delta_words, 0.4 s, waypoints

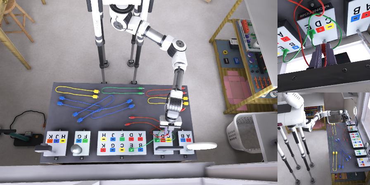R 271 1049 203, 3 89 -45, 100 -5 -4, 12. Base. Camera 1980, 9 92 39, 99 -10 0

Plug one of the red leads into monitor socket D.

R left 2 down 46 near 16 tipnear 4 ccw 3 tipleft 3 close 12 B500499500
